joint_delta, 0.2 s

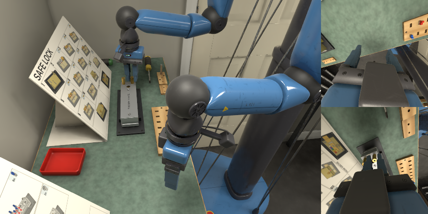R joints -11 -1 104 0 -103 115, 425 -148 91, 0 0 -100, -97 25 0, 18. L joints 16 -15 121 0 -107 -45, 330 286 114, 0 0 -100, -49 -87 0, 75. Torso joints 828. Base. Camera 419 570 575, -11 -74 -67, -99 13 2

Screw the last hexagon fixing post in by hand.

R501500499501501244500 B500500500
